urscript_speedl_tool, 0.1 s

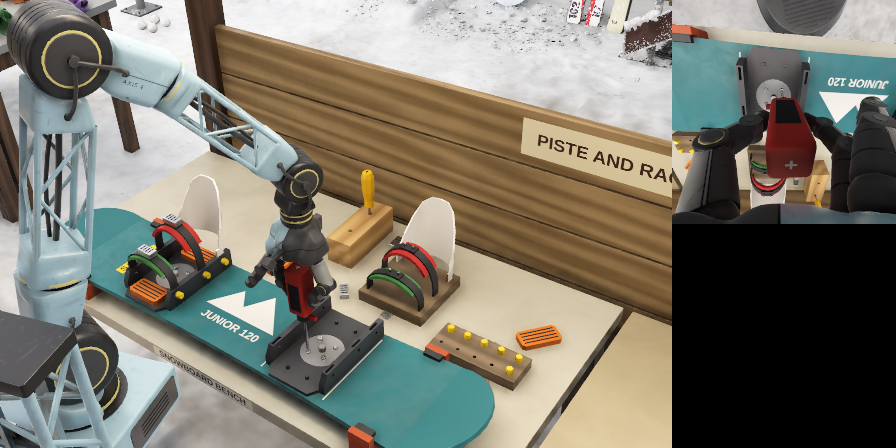R -129 1020 1210, -3 100 1, -80 -3 60, 34, tips 0 -28 174, 30 106 172, 0 30 178, -30 95 176. Base. Camera 1239, -4 58 81, 100 6 0

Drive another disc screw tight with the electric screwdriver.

speedl(in_tool([0.003, 0.002, -0.032, 0.00, 0.01, -0.09]), a=5)
rq_move(222)
set_thumb([0.000, 0.000, 0.000])
set_index([0.000, 0.000, 0.000])
set_middle([0.000, 0.000, 0.000])
set_ring([0.000, 0.000, 0.000])
set_base([0.000, 0.000, 0.00])
